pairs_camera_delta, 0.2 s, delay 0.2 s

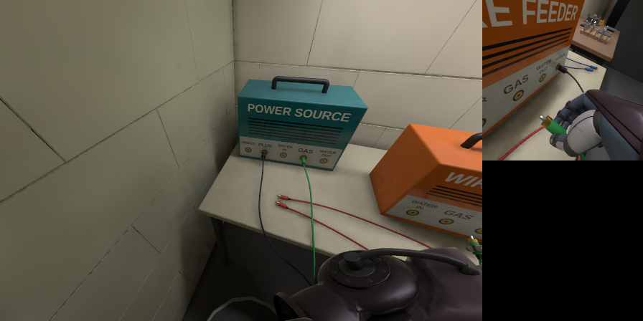R 589 224 399, -7 41 91, 97 25 -4, 10, tips 13 27 104, 21 50 105, 6 50 105, -9 35 47, -18 35 43. Base. Head -28 43. Camera 1360, 0 -73 -68

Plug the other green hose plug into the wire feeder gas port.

position x=+44 y=+12 z=+70 rotation rx=+2.1 ry=+3.6 rz=+3.9 grip=-10 thumb thumb_x=+2 thumb_y=+20 thumb_z=-8 index index_x=-3 index_y=-10 index_z=-4 middle middle_x=-1 middle_y=-9 middle_z=-4 ring ring_x=+0 ring_y=+0 ring_z=+0 little little_x=+0 little_y=+0 little_z=+0 | base forward=+0 left=+0 turn_left=+0.0
